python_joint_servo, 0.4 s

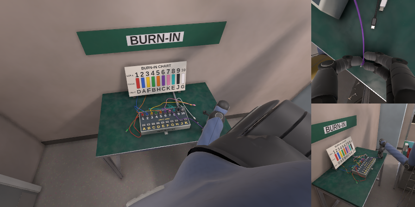R joints 3 -3 65 105 2 -113 15, 331 -655 6, 1 19 -98, 15 -97 -19, 2, tips 0 -13 159, 15 11 160, -15 11 160. Torso joints 941. Base. Head -35 50. Camera 116 -51 952, 52 -36 -77, -57 -82 0
arm.servo_j([0.053, -0.061, 1.127, 1.837, 0.043, -1.969, 0.257])
arm.gripper.move(0.002)
arm.move_thumb(0.000, -0.013, 0.159)
arm.move_index(0.015, 0.011, 0.160)
arm.move_middle(-0.015, 0.011, 0.160)
torso.move(0.941)
base.move(0.000, 0.000, 0.000)
head.move(-0.610, 0.874)

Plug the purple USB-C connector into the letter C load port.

arm.servo_j([0.053, -0.062, 1.126, 1.834, 0.043, -1.966, 0.259])
arm.gripper.move(0.000)
arm.move_thumb(0.000, -0.014, 0.158)
arm.move_index(0.015, 0.005, 0.160)
head.move(-0.607, 0.873)
